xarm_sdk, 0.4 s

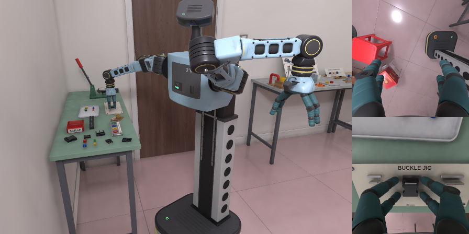R 133 -749 22, 0 1 -100, -37 -93 -1, 42, tips 19 -30 131, 19 28 131, -19 28 131, -19 -29 131. L 76 495 296, 0 0 -100, 0 -100 0, 112, tips 19 66 131, 19 -66 131, -19 -66 131, -19 66 131. Base. Camera 879 854 590, -60 -72 -36, -77 64 0
right.set_servo_cartesian([133.4, -749.5, 22.5, -179.5, 0.1, -21.9])
right.set_gripper_position(320)
right.move_thumb(18.5, -30.2, 130.7)
right.move_index(18.6, 28.1, 130.5)
right.move_middle(-18.6, 27.9, 130.5)
right.move_ring(-18.6, -28.7, 130.6)
left.set_servo_cartesian([76.2, 495.3, 296.5, 180.0, 0.1, 0.0])
left.set_gripper_position(850)
left.move_thumb(18.6, 66.1, 131.0)
left.move_index(18.6, -66.2, 131.0)
left.move_middle(-18.6, -66.2, 131.0)
left.move_ring(-18.6, 66.2, 131.0)
base.move(0.0, 0.0, 0.0)

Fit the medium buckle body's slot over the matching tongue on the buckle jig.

right.set_servo_cartesian([137.6, -746.7, 48.0, -179.4, 0.1, -20.7])
right.set_gripper_position(358)
right.move_thumb(18.5, -32.9, 130.8)
right.move_index(18.6, 33.9, 131.4)
right.move_middle(-18.6, 32.9, 131.2)
right.move_ring(-18.6, -32.7, 130.8)
left.set_servo_cartesian([76.4, 494.6, 296.8, 179.9, 0.1, 0.0])
base.move(0.0, -0.3, 0.0)
